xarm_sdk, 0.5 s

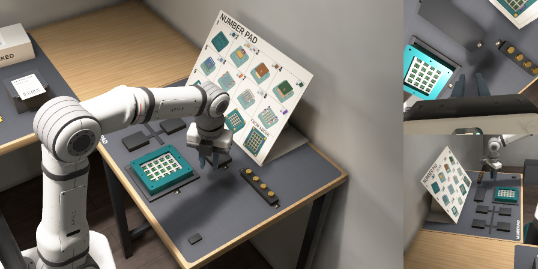R 472 143 72, -1 0 -100, 79 -62 -1, 24. Camera 134 -634 985, 27 67 -69, 93 -38 0
arm.set_servo_cartesian([471.7, 143.3, 71.7, -179.5, 0.3, 51.9])
arm.set_gripper_position(187)

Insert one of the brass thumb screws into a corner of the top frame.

arm.set_servo_cartesian([574.4, 118.7, 62.5, -179.9, 0.1, 88.0])
